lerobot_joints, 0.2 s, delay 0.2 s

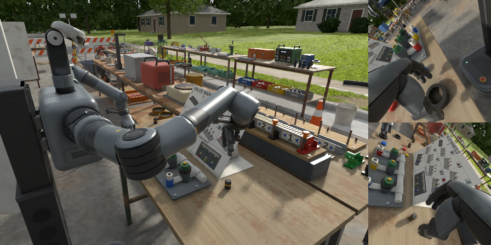R joints 27 98 -16 106 124 -67 -39, 520 -361 249, 0 0 -100, 54 84 0, 46, tips 17 16 124, 26 78 125, 6 78 125, -13 40 67. L joints 52 110 -80 126 137 -45 -87, 358 333 44, 0 -1 -100, -9 100 -1, 72, tips 17 -3 124, 28 -91 125, 6 -91 125, -13 -40 67. Torso joints 648. Base. Camera -14 -903 665, 49 78 -39, 85 -53 0
{"right_j1.pos": 26.9, "right_j2.pos": 97.5, "right_j3.pos": -16.3, "right_j4.pos": 105.9, "right_j5.pos": 123.5, "right_j6.pos": -67.2, "right_j7.pos": -39.0, "right_grip.pos": 47, "right_thumb_x.pos": 17.0, "right_thumb_y.pos": 15.7, "right_thumb_z.pos": 123.9, "right_index_x.pos": 26.3, "right_index_y.pos": 77.7, "right_index_z.pos": 124.7, "right_middle_x.pos": 5.6, "right_middle_y.pos": 77.7, "right_middle_z.pos": 124.6, "right_ring_x.pos": -13.1, "right_ring_y.pos": 40.3, "right_ring_z.pos": 66.5, "left_j1.pos": 51.7, "left_j2.pos": 110.3, "left_j3.pos": -79.9, "left_j4.pos": 125.6, "left_j5.pos": 137.2, "left_j6.pos": -44.7, "left_j7.pos": -87.0, "left_grip.pos": 75, "left_thumb_x.pos": 17.1, "left_thumb_y.pos": -2.5, "left_thumb_z.pos": 123.6, "left_index_x.pos": 27.6, "left_index_y.pos": -90.5, "left_index_z.pos": 124.8, "left_middle_x.pos": 5.6, "left_middle_y.pos": -90.6, "left_middle_z.pos": 124.7, "left_ring_x.pos": -13.1, "left_ring_y.pos": -40.3, "left_ring_z.pos": 66.6, "t1.pos": 647.9, "forward.pos": 0.0, "left.pos": 0.0, "turn_left.pos": 0.0}

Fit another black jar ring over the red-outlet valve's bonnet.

{"right_j1.pos": 26.8, "right_j2.pos": 97.6, "right_j3.pos": -16.3, "right_j4.pos": 106.0, "right_j5.pos": 123.5, "right_j6.pos": -67.1, "right_j7.pos": -39.0, "right_grip.pos": 47, "right_thumb_x.pos": 17.1, "right_thumb_y.pos": 15.7, "right_thumb_z.pos": 123.9, "right_index_x.pos": 26.8, "right_index_y.pos": 77.7, "right_index_z.pos": 124.7, "right_middle_x.pos": 5.6, "right_middle_y.pos": 77.6, "right_middle_z.pos": 124.6, "right_ring_x.pos": -13.2, "right_ring_y.pos": 40.3, "right_ring_z.pos": 66.3, "left_j1.pos": 49.6, "left_j2.pos": 107.3, "left_j3.pos": -81.1, "left_j4.pos": 124.1, "left_j5.pos": 135.2, "left_j6.pos": -41.5, "left_j7.pos": -87.9, "left_grip.pos": 74, "left_thumb_x.pos": 17.7, "left_thumb_y.pos": -2.4, "left_thumb_z.pos": 123.6, "left_index_x.pos": 27.8, "left_index_y.pos": -90.7, "left_index_z.pos": 124.8, "left_middle_x.pos": 5.6, "left_middle_y.pos": -90.4, "left_middle_z.pos": 124.7, "left_ring_x.pos": -13.3, "left_ring_y.pos": -40.0, "left_ring_z.pos": 66.0, "t1.pos": 647.9, "forward.pos": 0.0, "left.pos": 0.0, "turn_left.pos": 0.0}
